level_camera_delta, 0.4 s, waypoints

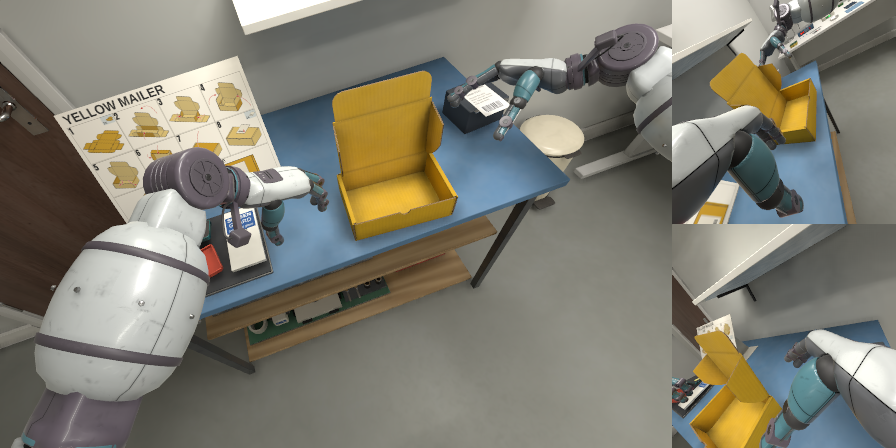R 249 491 583, -74 56 -37, -45 0 89, 119, tips 21 -14 152, 30 129 154, 5 130 154. L -140 522 358, 0 100 5, -73 4 -69, 90, tips 21 -3 153, 29 -113 155, 6 -113 154. Base. Camera 1426, -10 83 55, 99 12 0

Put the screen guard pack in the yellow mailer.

R500501500500500501500t500500499i500500500m500500500 L337542529495547502499t500500500i500501500m500500500 B500500500
